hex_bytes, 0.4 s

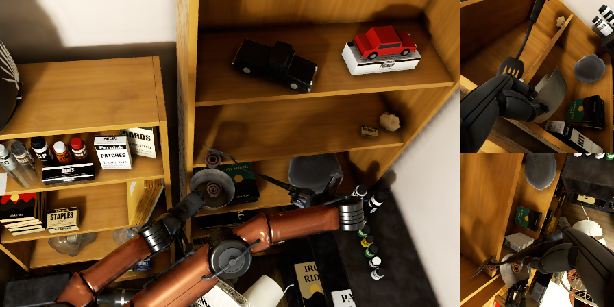R 255 1003 515, -83 23 51, 38 90 20, 1, tips 17 32 105, 20 63 109, 6 27 73, -9 36 47. L 23 1146 520, 30 86 42, -52 51 -68, 0, tips 12 -33 104, 18 -43 106, 2 -42 105, -10 -46 101. Camera 2214, 8 85 52, 100 -10 0

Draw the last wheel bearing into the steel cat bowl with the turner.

7B77EE7DE8217B77E5FFF800800800800800800800800800800800800800800800800800800FFA800800800800800800800800800800800800
